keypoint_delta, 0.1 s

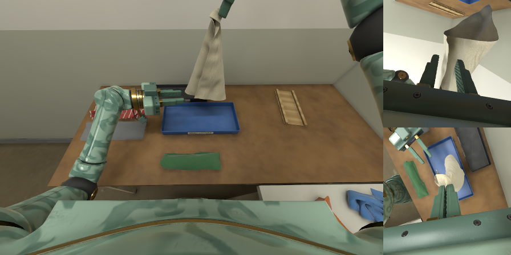R 77 108 395, -32 95 5, 17 0 99, 2. L -45 329 334, 95 19 26, -27 0 96, 30. Base. Head 0 58. Camera 546, 0 85 53, 100 0 0

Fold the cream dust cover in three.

R500500500501499504499499495 L520503501500499501500499501 B500500500 E500500
